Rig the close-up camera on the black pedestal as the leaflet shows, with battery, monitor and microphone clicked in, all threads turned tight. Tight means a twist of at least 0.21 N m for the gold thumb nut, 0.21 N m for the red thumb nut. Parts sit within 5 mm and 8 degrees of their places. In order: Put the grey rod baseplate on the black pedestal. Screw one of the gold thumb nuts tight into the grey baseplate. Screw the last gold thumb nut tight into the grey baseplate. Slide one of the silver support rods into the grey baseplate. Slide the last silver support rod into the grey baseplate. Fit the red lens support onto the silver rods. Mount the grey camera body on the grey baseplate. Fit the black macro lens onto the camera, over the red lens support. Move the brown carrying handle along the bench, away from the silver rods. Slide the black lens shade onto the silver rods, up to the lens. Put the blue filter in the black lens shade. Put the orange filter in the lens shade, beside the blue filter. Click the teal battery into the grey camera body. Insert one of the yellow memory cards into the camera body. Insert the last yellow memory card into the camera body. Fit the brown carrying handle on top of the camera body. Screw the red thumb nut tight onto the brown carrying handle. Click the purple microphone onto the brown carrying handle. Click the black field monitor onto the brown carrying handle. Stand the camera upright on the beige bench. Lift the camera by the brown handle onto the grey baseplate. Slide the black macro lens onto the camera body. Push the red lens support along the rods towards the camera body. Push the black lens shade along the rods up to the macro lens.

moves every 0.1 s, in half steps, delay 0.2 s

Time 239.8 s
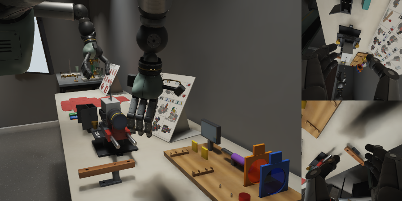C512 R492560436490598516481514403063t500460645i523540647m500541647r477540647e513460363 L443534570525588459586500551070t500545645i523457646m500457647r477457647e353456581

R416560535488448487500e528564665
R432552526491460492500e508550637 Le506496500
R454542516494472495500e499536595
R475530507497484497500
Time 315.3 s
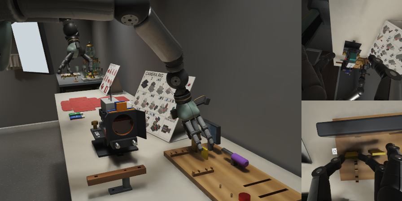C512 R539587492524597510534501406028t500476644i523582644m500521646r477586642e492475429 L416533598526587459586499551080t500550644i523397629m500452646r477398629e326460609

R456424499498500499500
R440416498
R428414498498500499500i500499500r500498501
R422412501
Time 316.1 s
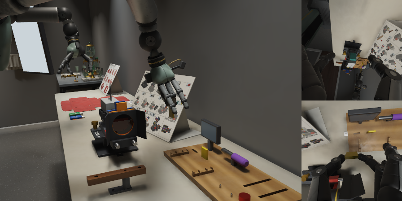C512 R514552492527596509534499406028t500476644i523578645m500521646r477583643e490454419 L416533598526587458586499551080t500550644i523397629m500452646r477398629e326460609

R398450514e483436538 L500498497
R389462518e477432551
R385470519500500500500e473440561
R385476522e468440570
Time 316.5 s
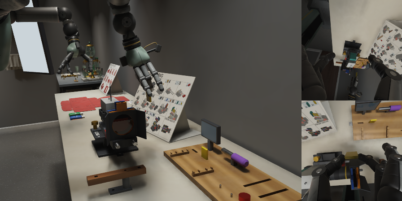C512 R493539495527596508534498406028t500476644i523577645m500521646r477581644e486440425 L416533598526587459586499551080t500550644i523397629m500452646r477398629e326460609

R388482525502500501500e467452575
R400498530e474478578
R410514536504500501500e478500587
R428532543506500500500
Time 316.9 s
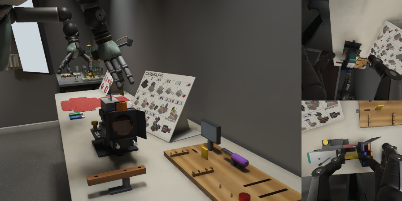C512 R469535501528596508534498406028t500476644i523577645m500521646r477581644e480430442 L416533598526587458586499551080t500550644i523397629m500452646r477398629e326460609

R441546547506500500500
R455550543504500498500
R469546536504500498500
R483536522
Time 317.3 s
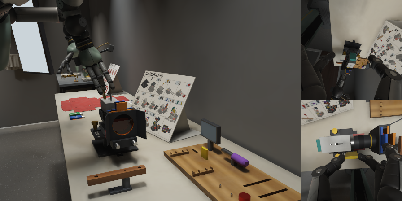C512 R454543511529595511534501406028t500476644i523577645m500521646r477581644e475435461 L416533598526587459586499551080t500550644i523397629m500452646r477398629e326460609

R492528512
R499518504
R501510498
R500504497
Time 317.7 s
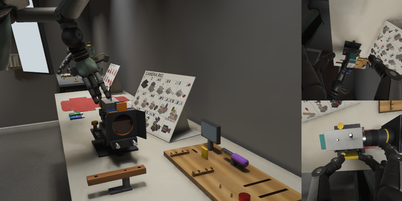C512 R451551516529595512534502406028t500476644i523577645m500521646r477581644e474441467 L416533598526587459586499551080t500550644i523397629m500452646r477398629e326460609

R500502497
hold
hold
hold
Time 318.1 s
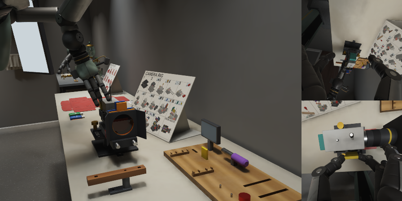C512 R451552516529595512534502406028t500476644i523577645m500521646r477581644e474441467 L416533598526587459586499551080t500550644i523397629m500452646r477398629e326460609

R500498497501500498500
R503500497
R505502497500498497500
R507502495
R505506497498500499500
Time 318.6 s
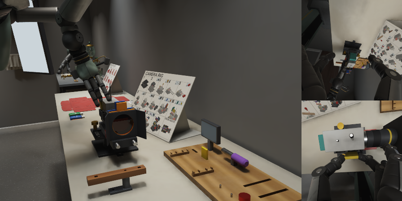C512 R451552516530595513534502406028t500476644i523577645m500521646r477581644e474442468 L416533598526587459586499551080t500550644i523397629m500452646r477398629e326460609

R503508497498500499500
R498508496
R498506496
R500506497
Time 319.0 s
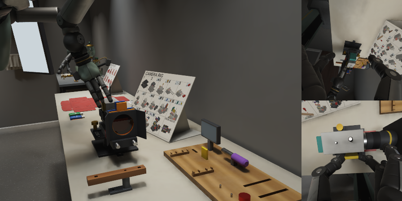C512 R452554516531594512535501406028t500476644i523577645m500521646r477581644e474443469 L416533598526587459586499551080t500550644i523397629m500452646r477398629e326460609

R500504497
R498502496
R498504496
R500508497
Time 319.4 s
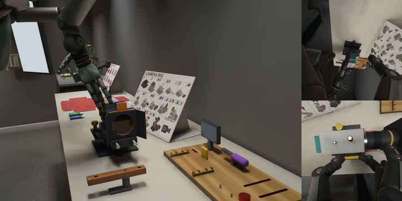C512 R453555516531594512535501406028t500476644i523577645m500521646r477581644e474444469 L416533598526587459586499551080t500550644i523397629m500452646r477398629e326460609

R500508497
R500506497
hold
R497500497
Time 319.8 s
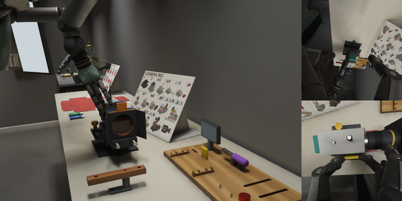C512 R453557516531594512535501406028t500476644i523577645m500521646r477581644e474445469 L416533598526587459586499551080t500550644i523397629m500452646r477398629e326460609

hold
hold
R500498497
hold
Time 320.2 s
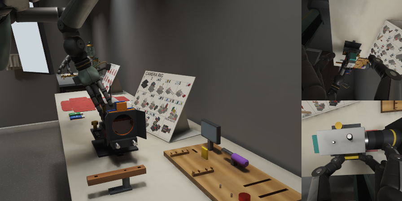C512 R452557516531594512535501406028t500476644i523577645m500521646r477581644e474445470 L416533598526587459586499551080t500550644i523397629m500452646r477398629e326460609

R500502497
R500506497
R500510497
R500512497
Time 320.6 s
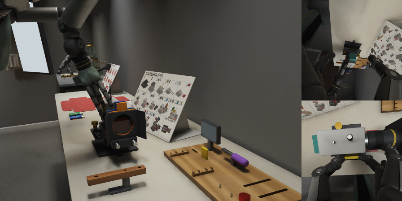C512 R452558516531594512535501406028t500476644i523577645m500521646r477581644e474446470 L416533598526587459586499551080t500550644i523397629m500452646r477398629e326460609

R498510496
R498508496
hold
hold
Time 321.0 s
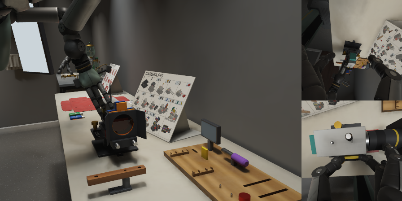C512 R453560516531594512535501406028t500476644i523577645m500521646r477581644e474447470 L416533598526587459586499551080t500550644i523397629m500452646r477398629e326460609

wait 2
Rt500513496m500481493r500499500
Rt500504499m500493498
Rt500499500m500500501r500501500
Rm500501500r500501500
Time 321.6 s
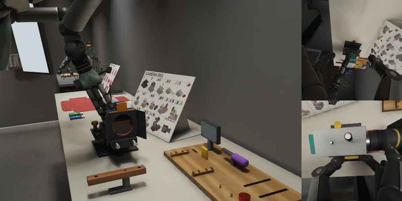C512 R453561516531594512535501406029t500475644i523577645m500522646r477580644e474448470 L416533598526587459586499551080t500550644i523397629m500452646r477398629e326460609

Rt500499500
Rm500501499
R497496497t500497500i500502499m500503500r500501499
R497492497t500493500i500509495m500508500r500508495
R495486496t500491500i500514493r500512493
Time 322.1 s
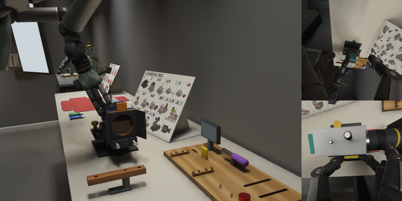C512 R453561516531594512535501406033t500473645i523577645m500524646r477581644e474448471 L416533598526587459586499551080t500550644i523397629m500452646r477398629e326460609

R494478495t500495500i500518489r500513491
R501470496502506501500i500515491r500511492e499476489
R515460498506516502500i500511492r500509493e504472477
R537452503510530506500i500507495r500509492e515474458
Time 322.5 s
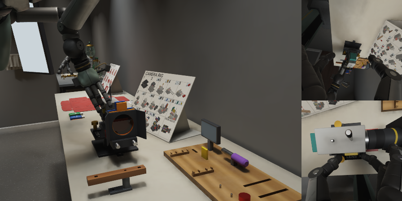C512 R452557516531594512534501406047t500467645i523593637m500531646r477594637e474444469 L416533598526587459586499551080t500550644i523397629m500452646r477398629e326460609

R562442508513544509500r500507494
R586438508516558512500i500502498
R603436507519570514500r500503498
R612448494521580516500i500502498r500504496
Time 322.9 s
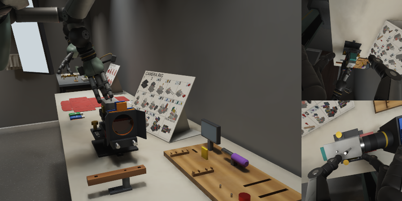C512 R462546518529595512508510401047t500467645i523601630m500532646r477599633e479439457 L416533598526587458586499551080t500550644i523397629m500452646r477398629e326460609

R612466475521584513500r500503497
R612488454521590510500
R609506436519592509500i500503497e525526429
R611522421519594509500e522532429
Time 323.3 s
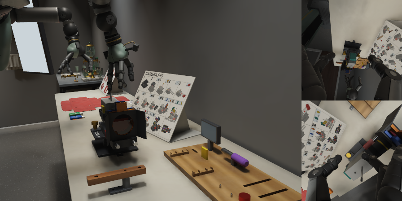C512 R486537516525596510448522417047t500467645i523601631m500532646r477602629e485441441 L416533598526587459586499551080t500550644i523397629m500452646r477398629e326460609

R605530419519594509500e519538432
R599544419520596507500e518548439
R595558421520598507500e516558448
R587574430522598508500e513564458
